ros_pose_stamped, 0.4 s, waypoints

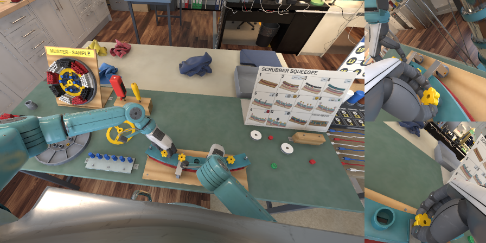R 332 -77 90, 3 -1 -100, 94 -34 3, 18, tips 16 30 124, 24 62 125, 5 66 125. L 345 118 89, 0 -3 -100, 29 96 -3, 18, tips 14 -31 123, 24 -67 125, 6 -62 123. Base. Camera 96 10 682, 57 8 -82, 14 -99 0
right_pose: {position: {x: 0.3322, y: -0.0774, z: 0.0904}, orientation: {x: 0.819, y: 0.574, z: 0.011, w: 0.011}}
right_gripper: {position: 0.0184}
right_thumb: {thumb_x: 0.0161, thumb_y: 0.0305, thumb_z: 0.1236}
right_index: {index_x: 0.0239, index_y: 0.0616, index_z: 0.1249}
right_middle: {middle_x: 0.0054, middle_y: 0.0662, middle_z: 0.1252}
left_pose: {position: {x: 0.3454, y: 0.1185, z: 0.0887}, orientation: {x: 0.148, y: 0.989, z: -0.016, w: 0.000}}
left_gripper: {position: 0.0184}
left_thumb: {thumb_x: 0.0142, thumb_y: -0.0314, thumb_z: 0.1231}
left_index: {index_x: 0.0243, index_y: -0.0671, index_z: 0.1253}
left_middle: {middle_x: 0.0061, middle_y: -0.0625, middle_z: 0.1234}
base: {forward: 0.0000, left: 0.0000, turn_left: 0.000}

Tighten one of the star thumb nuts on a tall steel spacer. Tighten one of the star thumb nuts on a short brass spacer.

right_pose: {position: {x: 0.3339, y: -0.0798, z: 0.0903}, orientation: {x: 0.940, y: 0.342, z: 0.006, w: 0.018}}
right_gripper: {position: 0.0054}
right_thumb: {thumb_x: 0.0161, thumb_y: 0.0295, thumb_z: 0.1236}
right_index: {index_x: 0.0237, index_y: 0.0626, index_z: 0.1248}
right_middle: {middle_x: 0.0054, middle_y: 0.0672, middle_z: 0.1251}
left_pose: {position: {x: 0.3420, y: 0.1163, z: 0.0887}, orientation: {x: 0.405, y: 0.914, z: -0.015, w: -0.007}}
left_gripper: {position: 0.0053}
left_thumb: {thumb_x: 0.0149, thumb_y: -0.0312, thumb_z: 0.1231}
left_index: {index_x: 0.0243, index_y: -0.0679, index_z: 0.1253}
left_middle: {middle_x: 0.0061, middle_y: -0.0635, middle_z: 0.1234}
base: {forward: 0.0001, left: 0.0000, turn_left: 0.000}
